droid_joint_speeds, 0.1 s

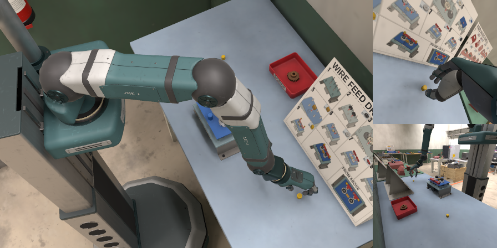R joints 23 78 90 -27 0, 593 -204 913, 3 -1 -100, 92 -39 4, 27, tips 15 26 124, 24 68 126, 6 67 125. Torso joints 937. Base. Camera 315 -617 2138, -1 51 -86, 98 -18 -12

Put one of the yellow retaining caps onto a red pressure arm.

[0.01, 0.03, -0.05, 0.02, -0.01, 0.72, 0.000, 0.000, 0.000, 0.000, 0.000, 0.000, 0.000, 0.000, 0.000, 0.000, 0.000, 0.000, 0.00]
